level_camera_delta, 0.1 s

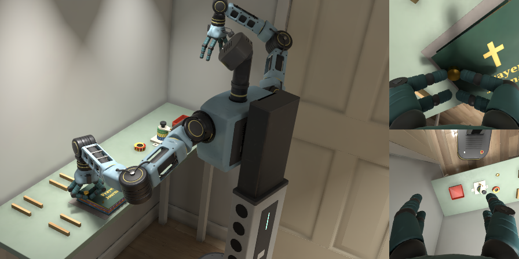R 147 688 1981, 0 100 0, -69 0 -72, 112, tips 19 -66 131, 19 66 131, -19 66 131, -19 -66 131. L -307 1073 1375, 4 100 -8, 91 -1 42, 16, tips 19 16 108, 19 -17 108, -19 -11 106, -19 10 105. Base. Camera 1104, 4 48 88, 100 -8 0

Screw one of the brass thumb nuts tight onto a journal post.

R500500500500500500500t500500500i500500500m500500500r500500500 L487500498499575501485t500497499i500505498m500499501r500501501 B500500500
